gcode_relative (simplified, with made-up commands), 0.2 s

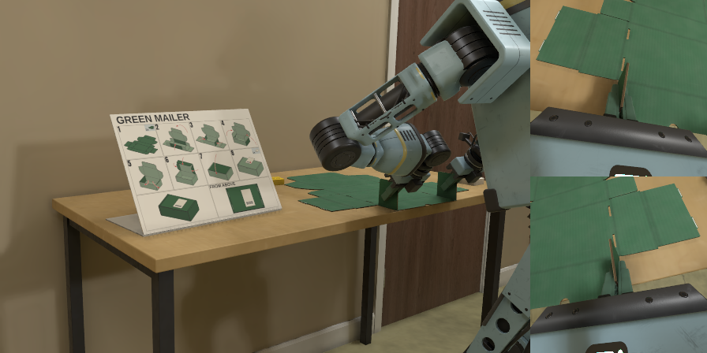R 367 -120 38, 70 0 -72, 1 -100 1, 2. L 370 124 35, 69 1 -72, 0 -100 -2, 2. Base. Camera -762 1293 379, 82 -55 -18, -56 -83 1

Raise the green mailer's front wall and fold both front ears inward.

T1 G91 G1 X7.9 Y-0.7 Z2.5 A-0.2 B10.6 C-0.2 S0.4
T2 G91 G1 X6.9 Y-0.1 Z3.3 A0.1 B10.9 C0.0 S0.0
